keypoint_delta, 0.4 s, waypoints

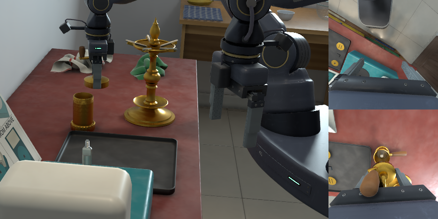R -154 508 1445, 0 100 0, -16 0 99, 68. L 144 375 874, 0 100 0, 39 0 -92, 110. Base. Camera 656, 3 37 93, 100 -7 0

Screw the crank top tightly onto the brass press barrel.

R482503496499500510502500491 L500500500500500501500500501 B500500500
